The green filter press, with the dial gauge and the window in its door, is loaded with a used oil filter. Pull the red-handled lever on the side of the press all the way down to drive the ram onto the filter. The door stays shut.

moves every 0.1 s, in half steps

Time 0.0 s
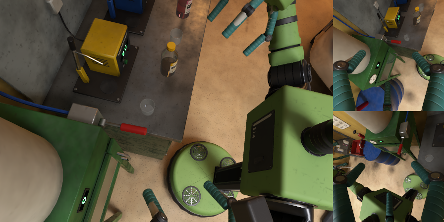C569 R535580323442567454455520587102e582592395 L510584250462567564587504548102e539602173

hold
R493506498
R484518494499498498497
R465542490501494496500
R442570482500488492500
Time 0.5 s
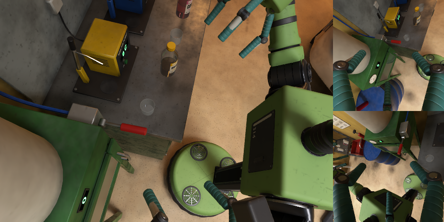C569 R534582322443568454454521587099e581593396 L511584250462567564587504548102e539602173

R425594479499486490500
R414608478497484489495
R413616481497482489500
R415618482495482489500
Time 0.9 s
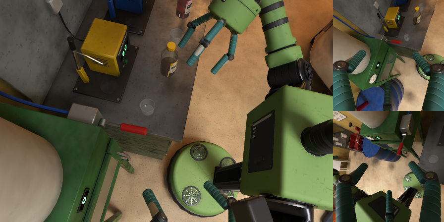C569 R521597319451570449449524582094e574600397 L510584250462567563587504548102e539602173

R418622483493482492500
R420622485491482492496e467564508
R423626486491482492500
R425626487489484493497
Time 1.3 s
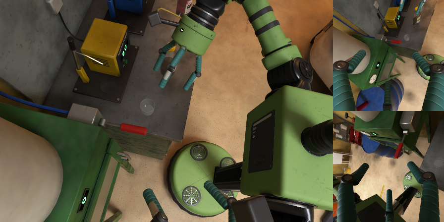C569 R509615316460570442442530576090e568610398 L510584250462567563587505548102e539602173

R428628484488482493500
R432628481486482496500
R441624476486482496500
R451616471487484498500
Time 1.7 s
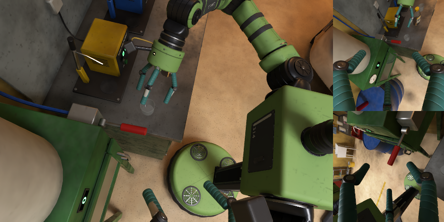C569 R499632314467568434437536569087e562622398 L510584250462567563587504548102e539602173

R464594471489488497500
R477570473491492498497
R488542481
hold
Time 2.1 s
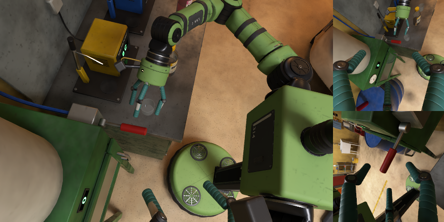C569 R493647309473564428433541562084e559630396 L510584250462567563587504548102e539602173

hold
hold
hold
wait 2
R495514483500498500496
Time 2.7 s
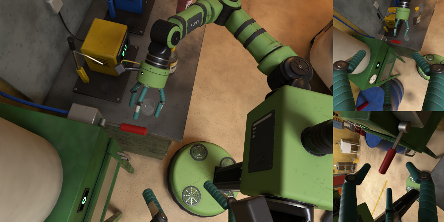C569 R493648309473564428433541562084e559630396 L510584250462567564587504548102e539602173

R489532464500498500489
R480552441
R475562430500498500496
R476556436
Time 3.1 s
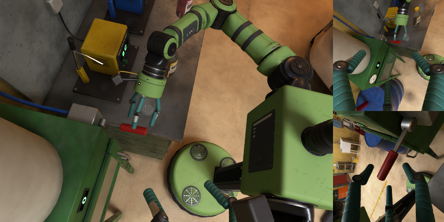C569 R491654302474564428432541561070e554633392 L510584250462567563587504548102e539602173

R481544451
R491526471
R496512487
hold
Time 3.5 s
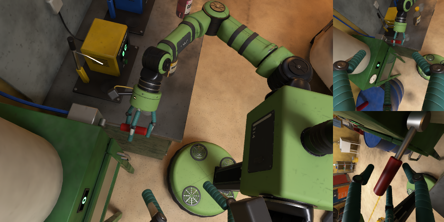C569 R489660296474564427432541560070e550635389 L510584250462567564587504548102e539602173

R500502500500500500460
R500500500500500500460
R500500500500500500460
R500500500500500500460
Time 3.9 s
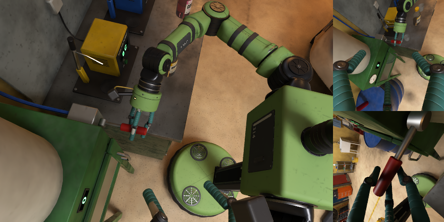C569 R489660296474564427432541560033e550635388 L510584250462567564587504548102e539602173

R500500500500500500467
hold
R500502500
R500510500500500508500
R498518501503500516500e512502511
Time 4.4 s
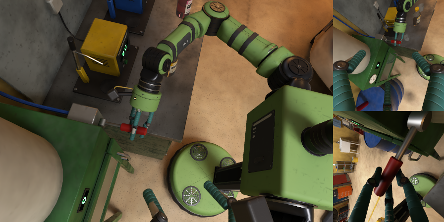C569 R489660296474564428432541561033e550635388 L510584250462567564587504548102e539602173

R496530501505502530500
R494538502507500538500
R492544502510500545500
R489546503511500549500
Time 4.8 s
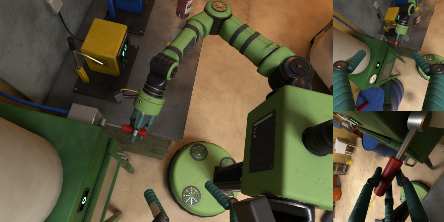C569 R488665296463561430426526562033e552636391 L511584250461567564587505548102e539602172

R487548504509500552500
R485548505509500552500
R483544505508498548500
R483538505509498543500
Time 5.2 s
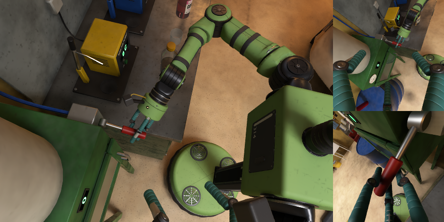C569 R486671296447553434423502563033e555642392 L511584250462567564587504548102e539602172

R483534505507498538500
R485530505506498534500e512542498
R487524504506498527500
R489520503504498522500
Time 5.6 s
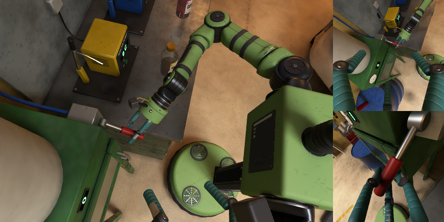C569 R484675297438545436424487564033e557648392 L511584250462567564587504548102e539602172

hold
hold
hold
hold
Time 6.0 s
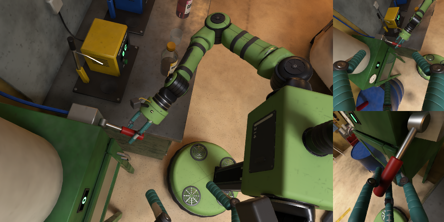C569 R484675297436543436425484564033e558650392 L511584250461567564587505548102e539602173

hold
hold
R497512503504496501500
R501506502502496493500
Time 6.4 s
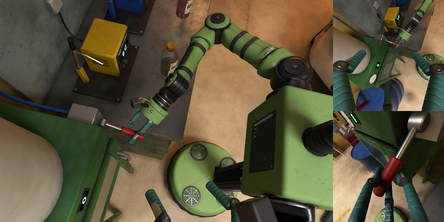C569 R484675297436543436425484564033e558650392 L511584250461567564587505548102e539602173

R506494500500496479500
R514482498493496464500
R516472497490496455500
R516466497489496451500
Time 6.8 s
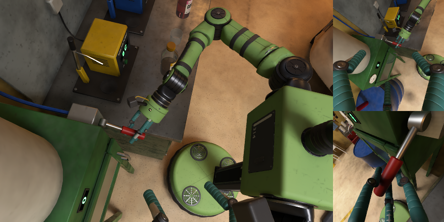C569 R486672296444550435423497564033e556643393 L511584250462567564587504548102e539602173

R514462498489498449500
R512460498489498449500
R508458500488498447500
R506458500487500450500
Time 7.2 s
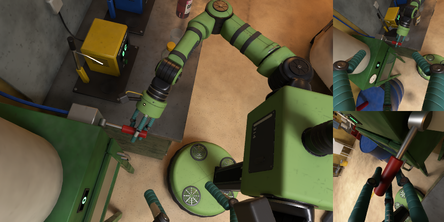C569 R488666296459560431425521563033e553635391 L511584250461567564587505548102e539602173

R502464501489500457500
R501472502490500467540
R499484502494500479540
R498492501497500489540
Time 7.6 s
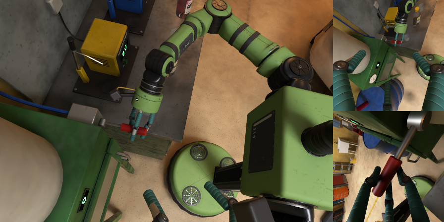C569 R489661296472564428431538561048e551633389 L510584250462567564587504548102e539602173

R500494500496500495537
R501496498
hold
R502498501500500500500
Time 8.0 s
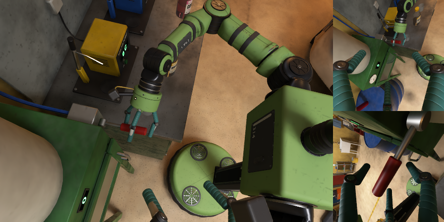C569 R489660296473563427431540561085e550633389 L510584250462567564587504548102e539602173

R506488513
R513476529500500500509
R528452552
R545434572500500500507
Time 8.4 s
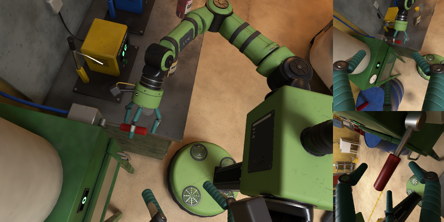C569 R490658299473563427432540561094e553632391 L510584250462567564588504548102e539602173

R563420583e575466555
R574420584
R566432568
R552452549
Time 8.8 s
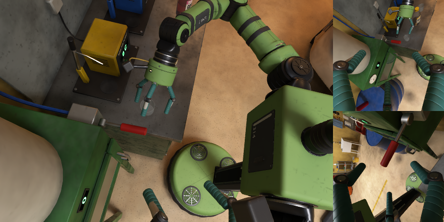C569 R500646311472563427432540561100e564628399 L510584250462567564588504548102e539602172

R531472526
hold
hold
hold
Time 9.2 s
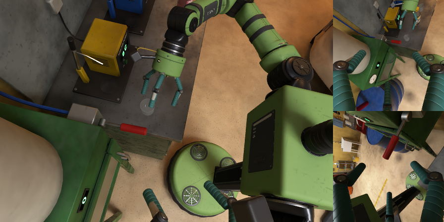C569 R504642315473563427432540561100e569627402 L510584250462567564587504548102e539602172

hold
hold
hold
hold
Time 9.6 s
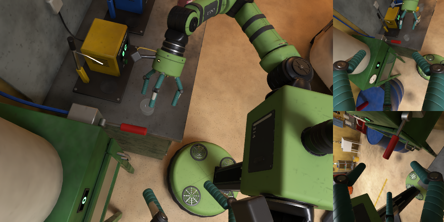C569 R504642315473563427432540561100e568627402 L510584250462567564587504548102e539602172

R500500500
hold
hold
hold
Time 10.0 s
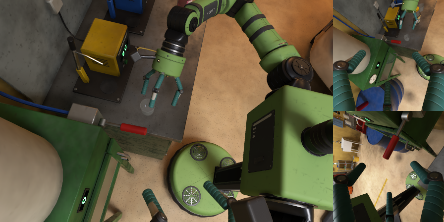C569 R504642315473563427432540561100e568627402 L510584250462567564587504548102e539602172

hold
hold
hold
hold
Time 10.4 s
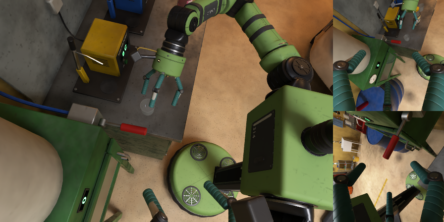C569 R504642315473563427432540561100e569626402 L510584250462567564587504548102e539602172

hold
hold
hold
hold
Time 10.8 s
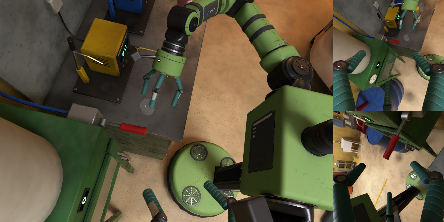C569 R504642315473563427432540561100e569627402 L510584250462567564587504548102e539602172

hold
hold
hold
hold
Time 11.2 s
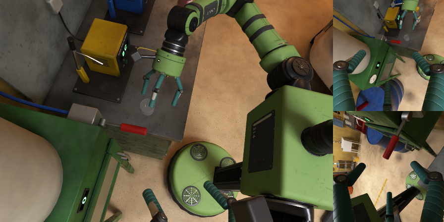C569 R504642315473563427432540561100e569627402 L510584250462567564587504548102e539602172

hold
hold
hold
hold
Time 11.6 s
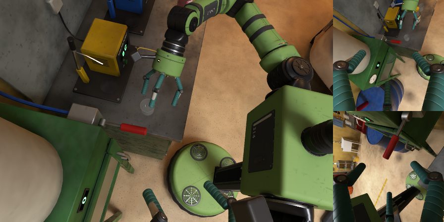C569 R504642315473563427432540561100e569627402 L510584250462567564587504548102e539602172

hold
hold
hold
hold
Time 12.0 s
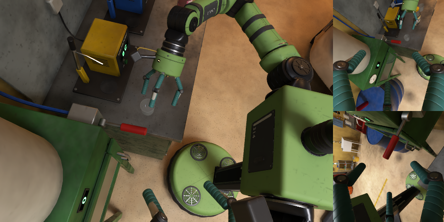C569 R504642315473563427432540561100e569627402 L510584250462567564587504548102e539602172

done
